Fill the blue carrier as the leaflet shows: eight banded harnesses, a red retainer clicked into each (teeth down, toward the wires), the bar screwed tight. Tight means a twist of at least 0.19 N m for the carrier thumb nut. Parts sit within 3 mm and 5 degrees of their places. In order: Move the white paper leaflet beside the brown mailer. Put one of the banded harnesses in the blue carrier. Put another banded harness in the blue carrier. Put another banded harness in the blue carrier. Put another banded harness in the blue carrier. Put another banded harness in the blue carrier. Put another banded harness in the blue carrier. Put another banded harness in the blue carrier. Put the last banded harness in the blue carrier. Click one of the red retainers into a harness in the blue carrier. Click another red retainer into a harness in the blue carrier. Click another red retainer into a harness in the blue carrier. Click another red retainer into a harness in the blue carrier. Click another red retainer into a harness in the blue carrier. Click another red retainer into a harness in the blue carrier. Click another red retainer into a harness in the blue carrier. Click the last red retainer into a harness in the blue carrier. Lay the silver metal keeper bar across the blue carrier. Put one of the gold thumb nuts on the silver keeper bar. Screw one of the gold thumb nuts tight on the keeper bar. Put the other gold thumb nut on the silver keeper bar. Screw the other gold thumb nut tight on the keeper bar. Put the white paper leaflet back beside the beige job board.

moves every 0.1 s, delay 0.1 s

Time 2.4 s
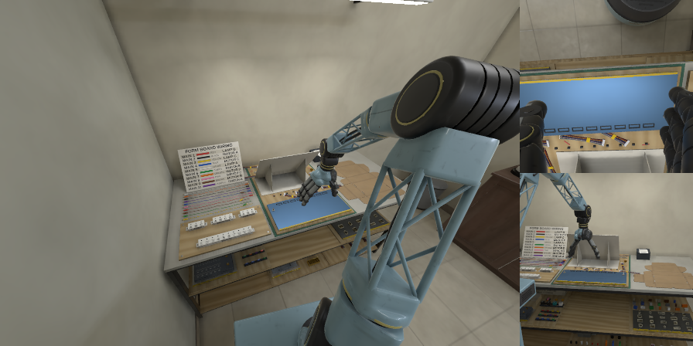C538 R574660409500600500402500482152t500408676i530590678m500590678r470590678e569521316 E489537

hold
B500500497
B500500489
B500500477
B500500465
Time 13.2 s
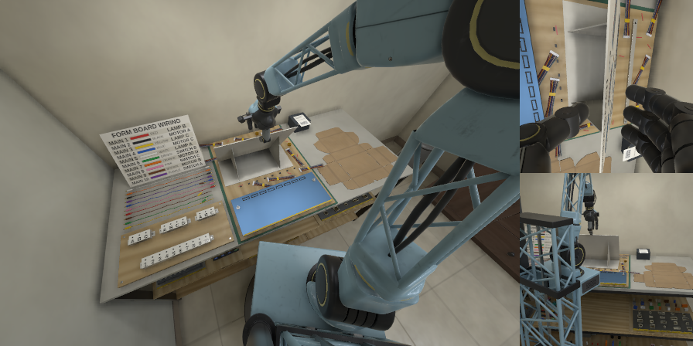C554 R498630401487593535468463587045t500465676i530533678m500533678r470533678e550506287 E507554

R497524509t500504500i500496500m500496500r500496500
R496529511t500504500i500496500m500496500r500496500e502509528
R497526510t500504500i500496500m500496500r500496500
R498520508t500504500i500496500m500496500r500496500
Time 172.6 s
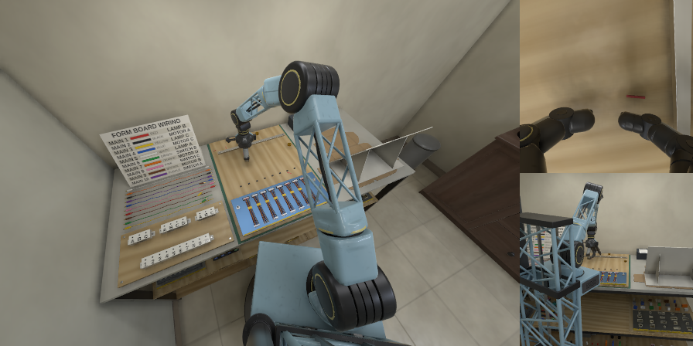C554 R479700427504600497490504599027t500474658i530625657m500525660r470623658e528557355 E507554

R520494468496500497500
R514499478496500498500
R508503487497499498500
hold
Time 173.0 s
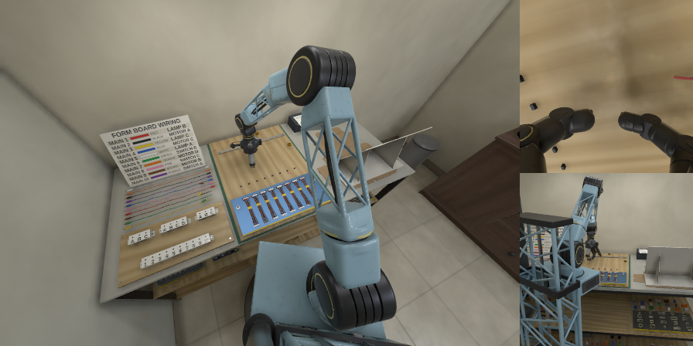C554 R487698413507599492489508599027t500474658i530625657m500524660r470623658e531549350 E507554

R500501498499500499500
hold
R501500500
hold
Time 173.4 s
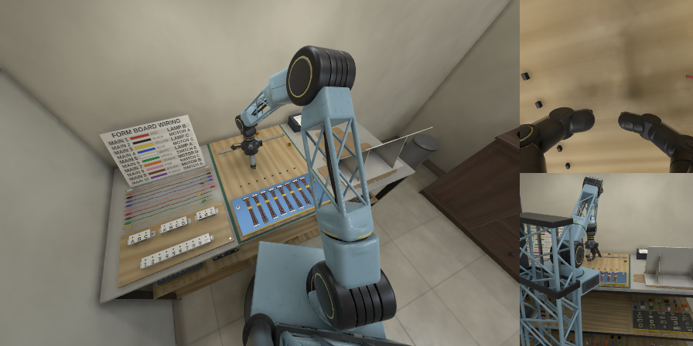C554 R488699412508599491489510599027t500474658i530625657m500525660r470623658e531549350 E507554

R499500499
R496501496
R491504493
R486506489
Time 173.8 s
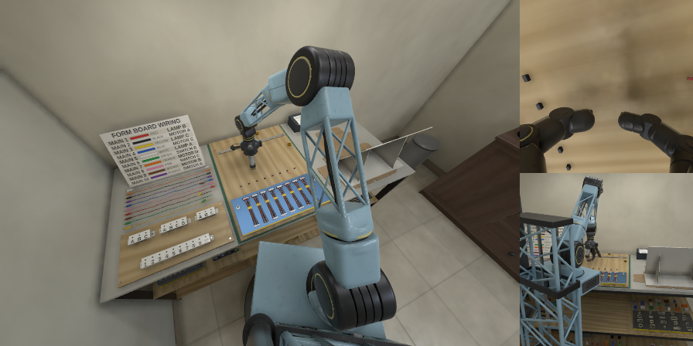C554 R487699411508599491489510599027t500474658i530625657m500525660r470623658e530549350 E507554

R486508489
R492509493
R498508498
R501505500
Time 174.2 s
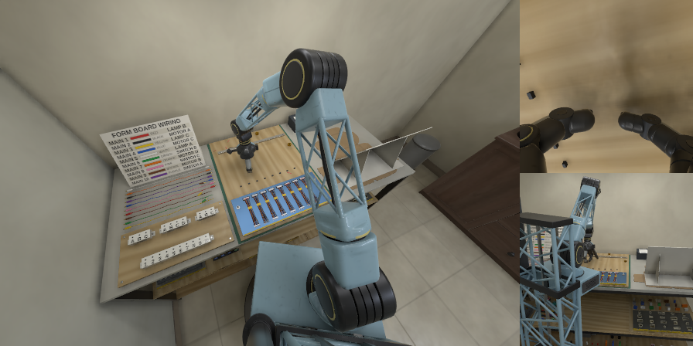C554 R483702408508599491489510599027t500474658i530625657m500525660r470623658e527550350 E507554

hold
hold
R500501500i500499501
R500502500
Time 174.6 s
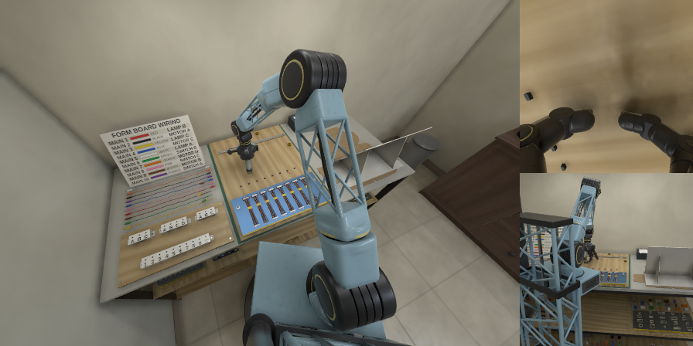C554 R483703408508599491489510599027t500474658i530625656m500525660r470623658e527551350 E507554

hold
hold
Ri500498502
Ri500497502
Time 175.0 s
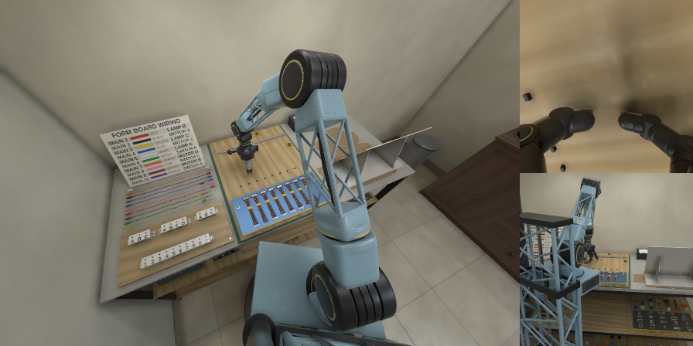C554 R483703408508599491489510599027t500474658i530626656m500525660r470623658e527551350 E507554

Ri500498502
R501500498i500498502
R503501495i500497502
R504500493i500498501
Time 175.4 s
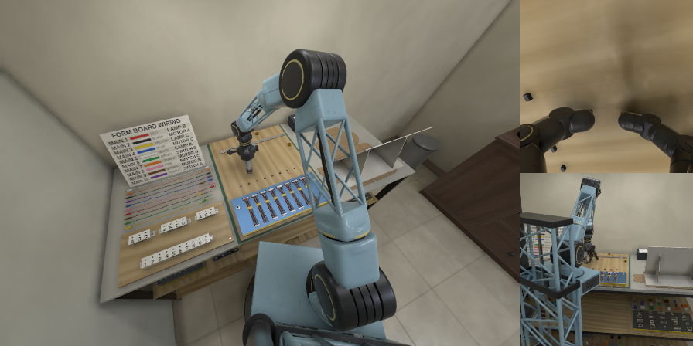C554 R483703407508599491489509599027t500474658i530626656m500525660r470623658e527551350 E507554

R505501492i500497502
R504500494i500496503
R502498497i500498502
R500495499i500499502
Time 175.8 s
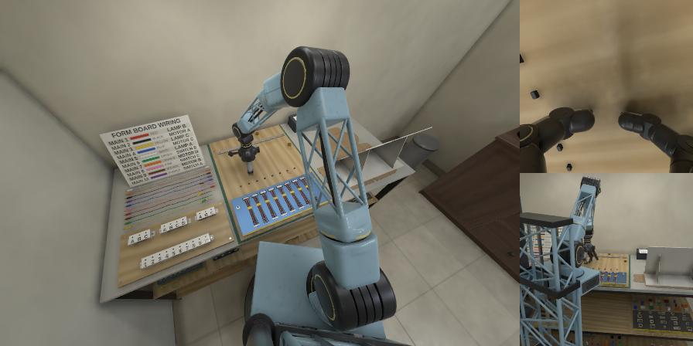C554 R484703405508599491489509599027t500474658i530625656m500525660r470623658e527549349 E507554

R500493500i500499501
R500493501i500499501
hold
R500499500i500501499
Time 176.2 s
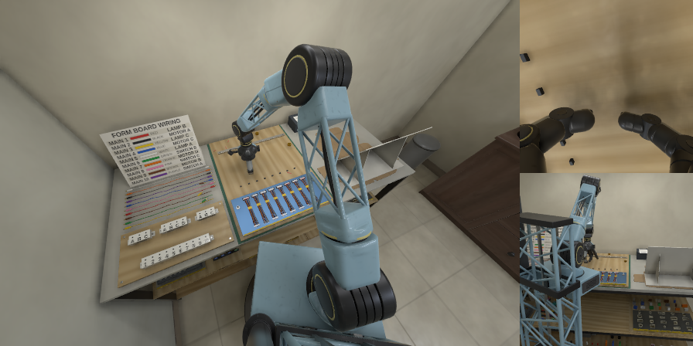C554 R484701405508599491489510599027t500474658i530624658m500525660r470623658e528548348 E507554

hold
hold
R498498505501500501500
R496498512503501503500
R492498523504502504500
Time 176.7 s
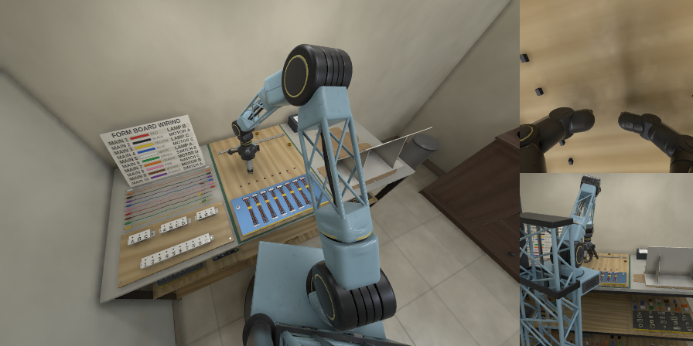C554 R484701406507599492489509599027t500474658i530624657m500525660r470623658e528548348 E507554

R489499533505502504500
R484500543505502504500e500518514
R482500548505501503500e498523517
R483503547504501503500
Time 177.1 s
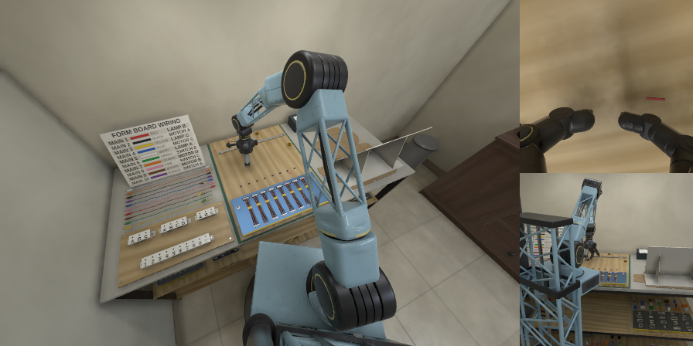C554 R479700420502600498491503600027t500474658i530624657m500525660r470623658e528552352 E507554

R485505540
R490509525
R495511513
hold
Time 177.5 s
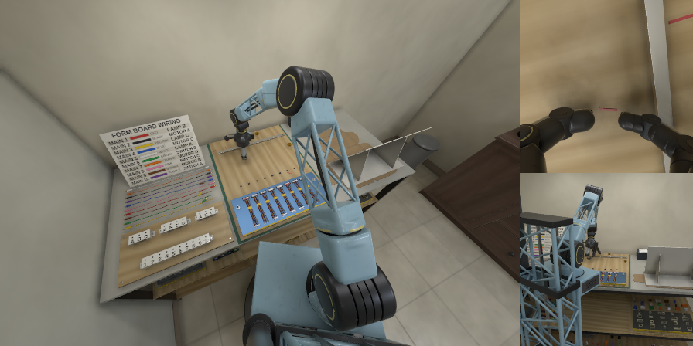C554 R474703434500600499492501600027t500474658i530625657m500525660r470623658e526562358 E507554

R500503501
hold
hold
R500502499
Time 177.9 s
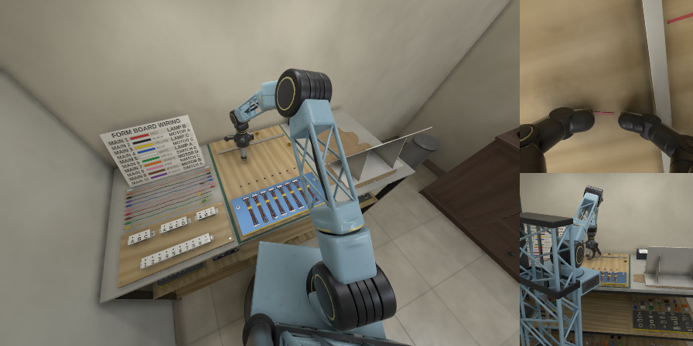C554 R473704435500600500492500600027t500474658i530625657m500525660r470623658e526564359 E507554

R501504499
R501505499500501500500
R501504500
R500502499
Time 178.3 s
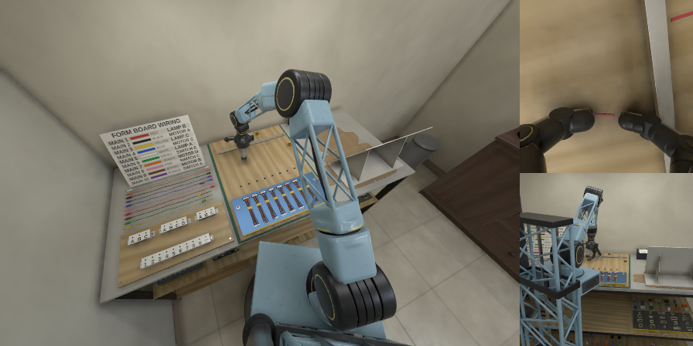C554 R474706435500600500493500600027t500474658i530625657m500525660r470623658e525564359 E507554

hold
hold
Rt500503500m500497500
Rt500504500m500495500
R500501500t500504500
